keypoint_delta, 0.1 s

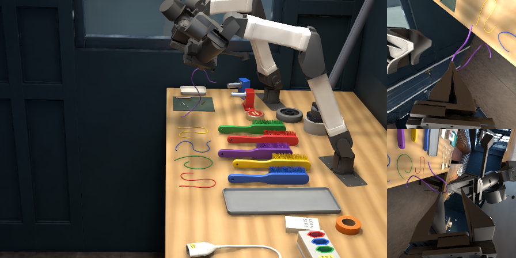R 53 521 1779, 20 30 -93, 43 -88 -19, 36. L 48 543 1705, -42 60 68, -3 74 -67, 0. Camera 812, 1 40 91, 100 -4 0

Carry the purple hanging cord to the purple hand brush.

R500500500 L500500500
